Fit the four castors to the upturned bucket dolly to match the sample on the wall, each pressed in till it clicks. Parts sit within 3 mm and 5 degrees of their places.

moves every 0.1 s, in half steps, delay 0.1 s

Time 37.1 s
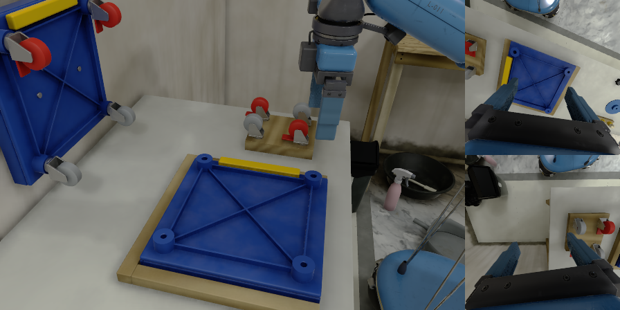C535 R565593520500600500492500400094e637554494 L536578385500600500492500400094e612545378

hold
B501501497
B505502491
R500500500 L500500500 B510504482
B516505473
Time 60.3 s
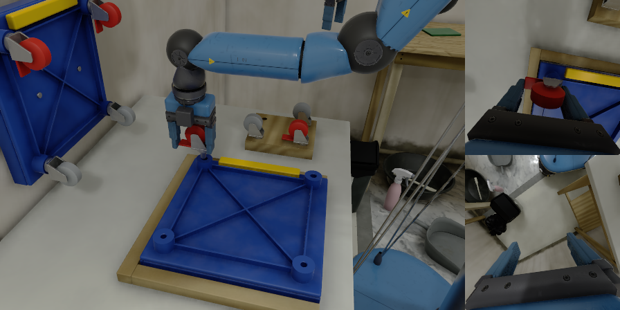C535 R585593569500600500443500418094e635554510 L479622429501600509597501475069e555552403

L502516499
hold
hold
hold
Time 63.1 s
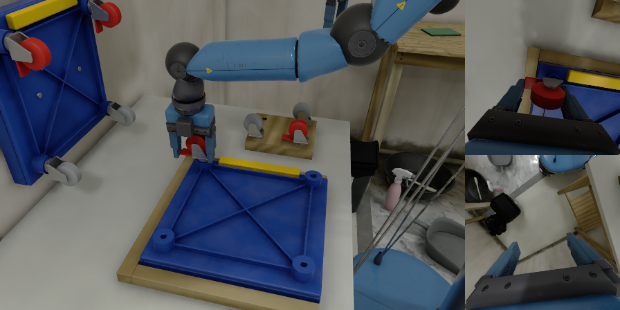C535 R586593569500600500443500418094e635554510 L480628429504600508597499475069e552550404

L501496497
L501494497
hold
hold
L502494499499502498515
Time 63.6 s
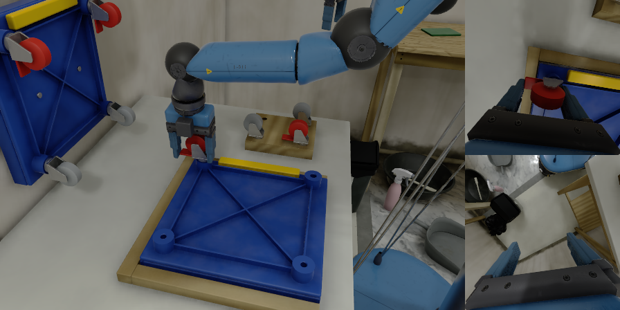C535 R585593569500600500443500418094e635555510 L480628429503600508597499475069e553551403

hold
hold
hold
hold
L500502500500500500500
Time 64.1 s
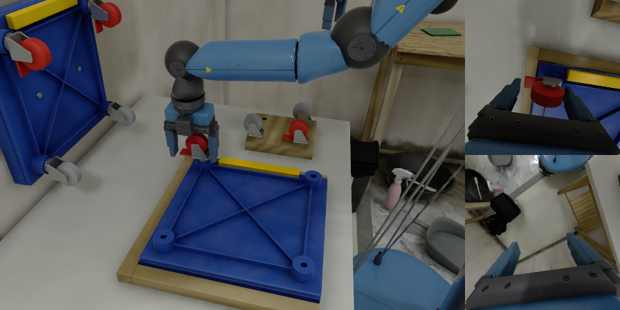C535 R585593569500600500443500418094e635554510 L480627429504600508597498475084e553550403

L500494500
L502480499
L502458499
L503434501
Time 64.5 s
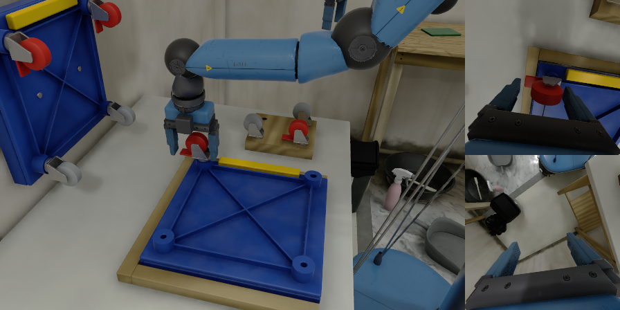C535 R585593569500600500443500418094e635554510 L480626429504600508597498475084e553551403

L506426506500506500500
L513434513500516500500
L524452523498528501500
L533474534498540501500
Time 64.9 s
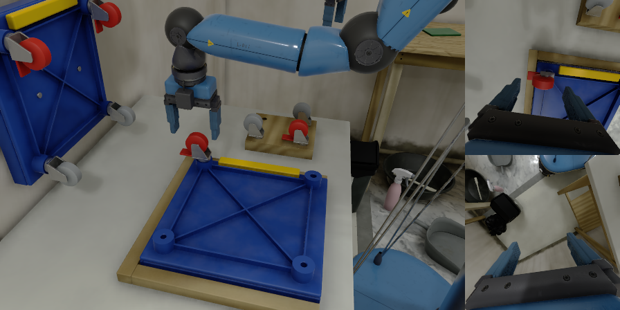C535 R586593569500600500443500418094e635554510 L481611430504600508595499469084e556552403

L540490541499548503500
L545498545499554503500
L546502547499556503500
L546502547499556503500
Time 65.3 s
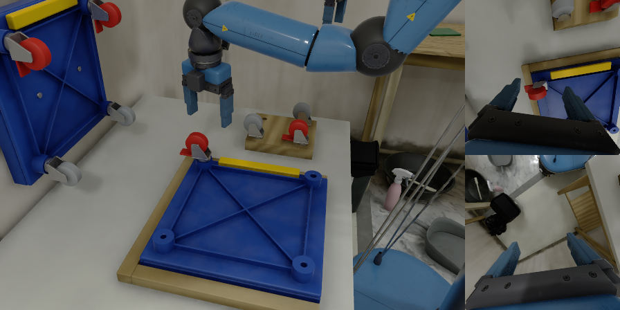C535 R585593569500600500443500418094e635554510 L490607439503600505579500438084e562555406

L546502547499554503500
L546504547499554503500
L547508548498554504500
L548514550498554504500
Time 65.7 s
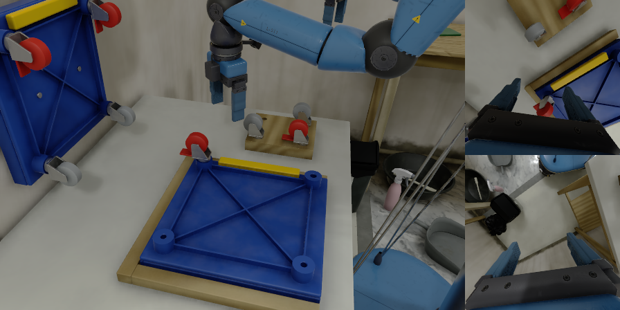C535 R585593569500600500443500418094e635554510 L500608449503600503546501411084e568556408

L552522552499556503500
L553528554499556503500
L550534554499550503500
L544536548499544503500
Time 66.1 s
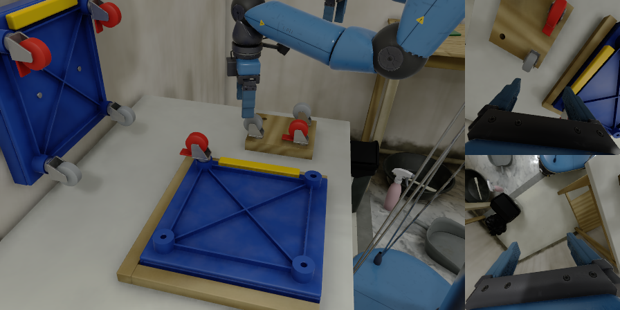C535 R585593569500600500443500418094e635554510 L511613461500600501505501400084e573558411

L534532535500534500500
L521524522500522500500
L510514512
L504506502500502500500
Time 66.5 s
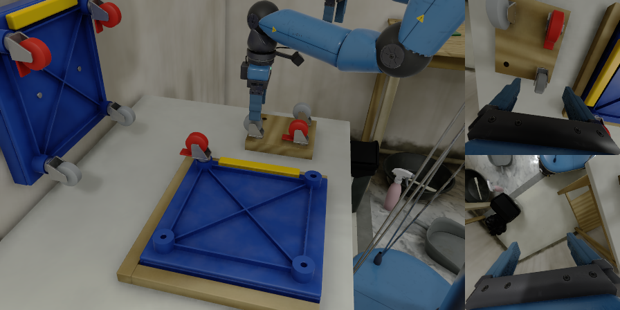C535 R585593569500600500443500418094e635554510 L518620469499600500478500402084e576558413

hold
hold
L500514500502500499474
L502530499
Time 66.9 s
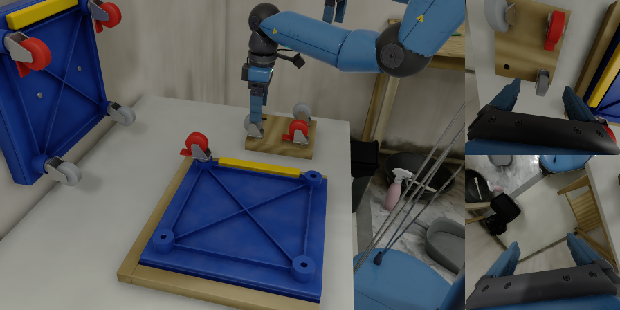C535 R585593569500600500443500418094e635554510 L519621469499600500477500403084e576558413

L502544499
L500552500
L500548500
L500538500
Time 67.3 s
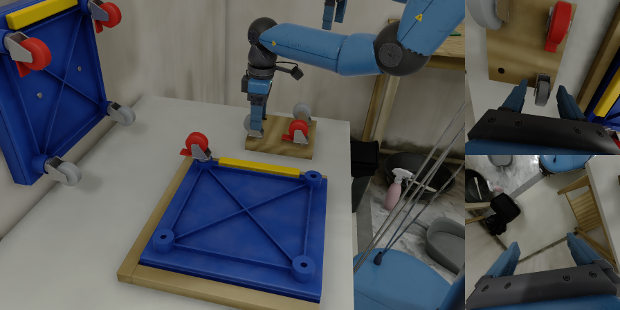C535 R585593569500600500443500418094e635554510 L519630469500600500477500403058e575557414

L500524500
L500512500
hold
L502500499
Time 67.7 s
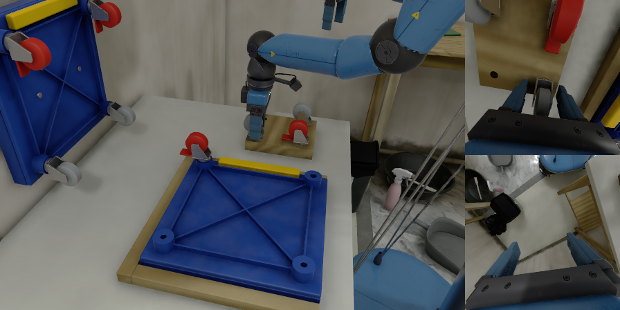C535 R585593569500600500443500418094e635554510 L519636470500600500477500403058e574557415

hold
hold
L500500500500502500460
L500500500500502500460
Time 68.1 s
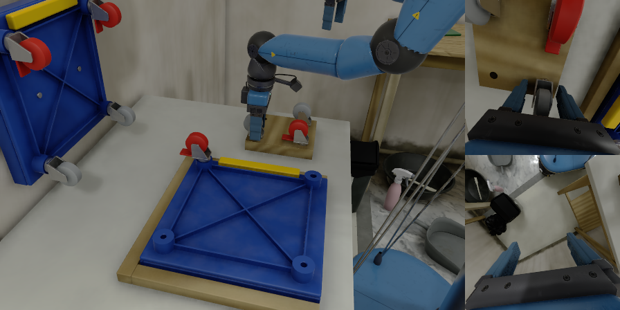C535 R585593569500600500443500418094e635554510 L519636469500600500477500403058e574557415

L500500500500500500460
hold
hold
L500498500500500500460
